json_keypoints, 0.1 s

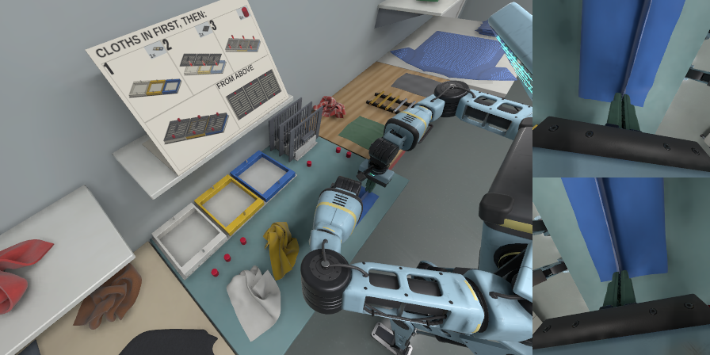R 440 -62 29, -1 0 -100, 100 0 -1, 2. L 444 159 30, -1 1 -100, -100 0 1, 2. Base. Camera 282 596 821, 50 -42 -76, -71 -69 -9
{"right": {"points": [440.9, -61.5, 149.5, 428.7, -61.6, 29.6, 451.0, -61.5, 29.4]}, "left": {"points": [444.9, 157.8, 150.4, 432.4, 158.9, 30.5, 454.8, 159.0, 30.3]}, "base": [0.0, 0.0, 0.000]}

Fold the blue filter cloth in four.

{"right": {"points": [439.9, -61.7, 145.5, 428.9, -61.8, 25.5, 448.9, -61.7, 25.4]}, "left": {"points": [442.8, 158.4, 146.4, 431.4, 159.4, 26.5, 451.4, 159.6, 26.3]}, "base": [0.0, 0.3, 0.000]}
